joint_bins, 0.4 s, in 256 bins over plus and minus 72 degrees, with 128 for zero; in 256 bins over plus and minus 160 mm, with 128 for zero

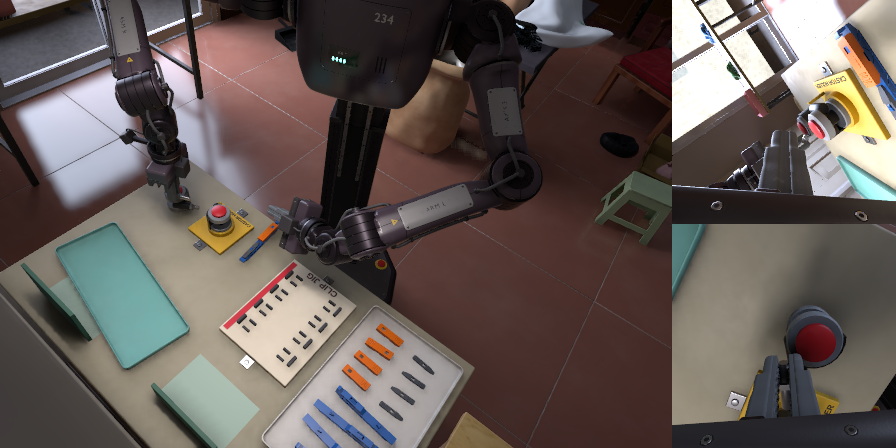R joints 83 87 -111 121 -66 -16 29, 321 -374 84, 2 -3 -100, -100 -4 -1, 8. L joints 61 24 -91 84 -46 39 -100, 344 -115 139, -52 -77 -35, 65 -9 -76, 0. Torso joints 796. Base. Camera 973 91 908, -64 -7 -77, -23 97 10

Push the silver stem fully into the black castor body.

124 130 127 139 128 123 173 0 134 90 101 85 163 163 67 2 128 128 128 128
